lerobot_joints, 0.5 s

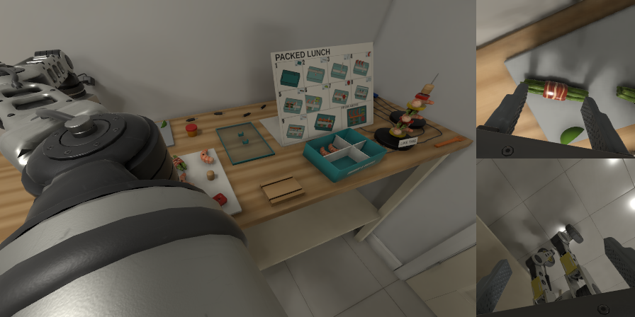R joints 149 64 -121 118 -58 100 -100, 330 -279 268, 0 0 -100, -50 -87 0, 110. L joints 94 117 -98 33 93 -86 -40, -58 784 58, 0 0 -100, 70 -71 0, 64. Torso joints 401. Base. Head 59 43. Camera 83 72 420, 38 63 -68, 86 -51 0
{"right_j1.pos": 149.2, "right_j2.pos": 64.0, "right_j3.pos": -121.0, "right_j4.pos": 117.6, "right_j5.pos": -58.3, "right_j6.pos": 100.1, "right_j7.pos": -100.4, "right_grip.pos": 100, "left_j1.pos": 93.7, "left_j2.pos": 117.3, "left_j3.pos": -97.7, "left_j4.pos": 33.1, "left_j5.pos": 93.0, "left_j6.pos": -86.1, "left_j7.pos": -39.6, "left_grip.pos": 58, "t1.pos": 401.4, "forward.pos": 0.0, "left.pos": 0.0, "turn_left.pos": 0.0, "pan.pos": 59.3, "tilt.pos": 42.6}

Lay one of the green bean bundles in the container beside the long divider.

{"right_j1.pos": 149.2, "right_j2.pos": 64.0, "right_j3.pos": -121.0, "right_j4.pos": 117.6, "right_j5.pos": -58.3, "right_j6.pos": 100.1, "right_j7.pos": -100.4, "right_grip.pos": 100, "left_j1.pos": 93.7, "left_j2.pos": 117.3, "left_j3.pos": -97.7, "left_j4.pos": 33.2, "left_j5.pos": 93.0, "left_j6.pos": -86.1, "left_j7.pos": -39.6, "left_grip.pos": 94, "t1.pos": 401.4, "forward.pos": -0.1, "left.pos": 0.0, "turn_left.pos": 0.0, "pan.pos": 59.2, "tilt.pos": 42.6}
